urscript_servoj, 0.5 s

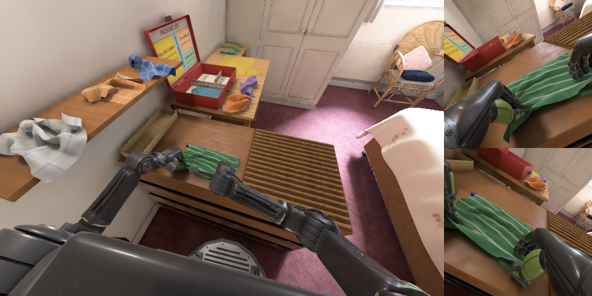R joints 36 4 -74 96 -2 -86 85, 420 102 711, 6 18 -98, 99 -10 5, 25, tips 15 27 124, 21 67 125, 4 67 125, -12 68 122, -27 70 109. L joints -7 36 0 116 39 -58 12, 436 275 735, 12 -20 -97, -98 11 -15, 0, tips 14 -41 125, 22 -51 126, 4 -50 125, -13 -47 122, -27 -49 109. Torso joints 349. Base. Head 12 50. Camera 96 18 1314, 63 13 -77, 21 -98 0
servoj([0.6284, 0.0696, -1.2910, 1.6798, -0.0360, -1.5041, 1.4825]) # right
rq_move(188) # right
set_thumb([0.015, 0.027, 0.124]) # right
set_index([0.021, 0.067, 0.125]) # right
set_middle([0.004, 0.067, 0.125]) # right
set_ring([-0.012, 0.068, 0.122]) # right
set_little([-0.027, 0.070, 0.109]) # right
servoj([-0.1142, 0.6294, -0.0060, 2.0270, 0.6818, -1.0085, 0.2089]) # left
rq_move(255) # left
set_thumb([0.014, -0.041, 0.125]) # left
set_index([0.022, -0.051, 0.126]) # left
set_middle([0.004, -0.050, 0.125]) # left
set_ring([-0.013, -0.047, 0.122]) # left
set_little([-0.027, -0.049, 0.109]) # left
set_torso([0.349])
set_base([0.000, 0.000, 0.0000])
set_head([0.2083, 0.8722])

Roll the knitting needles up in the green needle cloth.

servoj([0.6366, 0.0671, -1.2813, 1.6992, -0.0261, -1.5273, 1.4718]) # right
rq_move(192) # right
set_middle([0.004, 0.066, 0.125]) # right
set_ring([-0.012, 0.066, 0.122]) # right
set_little([-0.027, 0.068, 0.109]) # right
servoj([-0.1043, 0.6324, -0.0063, 2.0326, 0.6835, -1.0212, 0.2160]) # left
set_thumb([0.016, -0.058, 0.119]) # left
set_index([0.020, -0.040, 0.122]) # left
set_middle([0.005, -0.046, 0.123]) # left
set_ring([-0.013, -0.048, 0.122]) # left
set_base([0.000, 0.000, 0.0001])
set_head([0.2061, 0.8725])
